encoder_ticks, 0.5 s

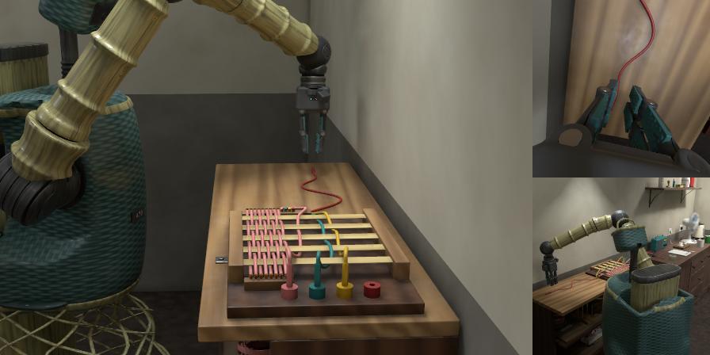R joints 148 -8 58 93 -28 -68 141, 553 272 78, 2 -8 -100, -95 -30 0, 22. Torso joints 366. Base. Camera 925 -1334 432, -28 92 -26, 96 29 0
3732,1952,2707,3106,1726,1270,3647,22,366,0,0,2048

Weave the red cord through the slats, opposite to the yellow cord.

3733,1942,2707,3104,1731,1279,3679,22,364,0,0,2048
